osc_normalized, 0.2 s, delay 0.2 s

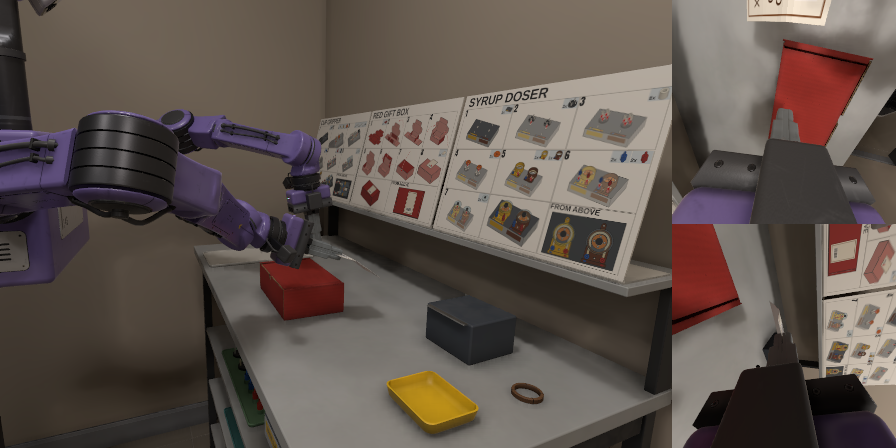R 617 -169 1016, 94 4 -34, 33 2 94, 0. L 627 -25 1016, 17 0 -98, -98 -2 -17, 0. Base. Camera 313 -921 1225, 37 91 -18, 93 -38 2

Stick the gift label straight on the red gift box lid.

[-0.121, 0.244, -0.009, 0.006, -0.057, -0.017, 1.00, 0.000, 0.000, 0.000, 0.000, 0.000, 0.000, 1.00, 0.000, 0.000, 0.000]
